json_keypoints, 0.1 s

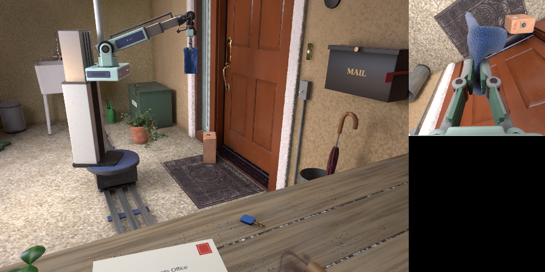R 659 114 1138, 0 0 -100, 1 100 0, 8. Base. Camera 786 -2289 1291, -1 94 -34, 100 1 0
{"arm": {"points": [658.8, 114.0, 1258.1, 659.0, 100.0, 1138.1, 659.4, 128.2, 1138.1]}, "base": [0.0, 0.0, 0.000]}

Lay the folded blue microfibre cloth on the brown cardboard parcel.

{"arm": {"points": [659.9, 114.2, 1257.5, 660.0, 101.6, 1137.5, 660.2, 127.6, 1137.6]}, "base": [-8.1, 15.9, 0.018]}
